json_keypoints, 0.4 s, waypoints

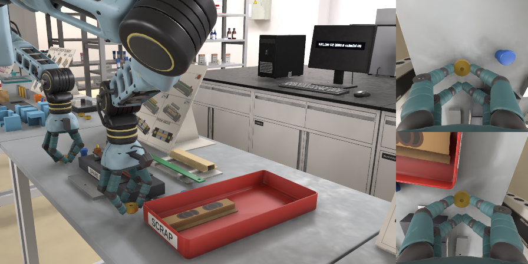R 275 -191 882, 0 0 -100, -100 -9 0, 23, tips 19 -20 131, 19 19 130, -19 6 127, -19 -6 127. L 283 189 872, 0 0 -100, 100 0 0, 23, tips 18 19 131, 19 -19 131, -19 -6 127, -19 7 127. Base. Camera -53 -843 1232, 60 75 -27, 78 -62 0
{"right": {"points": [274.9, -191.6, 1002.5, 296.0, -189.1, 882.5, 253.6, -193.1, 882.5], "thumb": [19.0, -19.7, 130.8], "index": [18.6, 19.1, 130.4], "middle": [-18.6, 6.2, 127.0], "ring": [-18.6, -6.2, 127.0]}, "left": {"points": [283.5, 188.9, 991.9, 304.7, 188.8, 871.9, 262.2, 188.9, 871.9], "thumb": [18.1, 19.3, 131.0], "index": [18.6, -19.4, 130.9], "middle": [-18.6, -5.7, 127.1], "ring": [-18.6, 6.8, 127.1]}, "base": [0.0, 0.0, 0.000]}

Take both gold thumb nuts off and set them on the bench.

{"right": {"points": [273.6, -194.1, 987.4, 288.3, -193.8, 867.5, 260.7, -193.8, 867.3], "thumb": [19.0, -7.7, 126.9], "index": [19.6, 0.2, 123.4], "middle": [-18.6, 1.0, 124.8], "ring": [-18.6, -1.1, 124.7]}, "left": {"points": [283.5, 188.9, 986.5, 297.1, 188.8, 866.5, 269.8, 188.9, 866.5], "thumb": [18.1, 7.4, 127.0], "index": [19.6, -0.1, 123.6], "middle": [-18.6, -0.5, 124.8], "ring": [-18.6, 1.5, 124.8]}, "base": [0.1, 0.1, 0.000]}
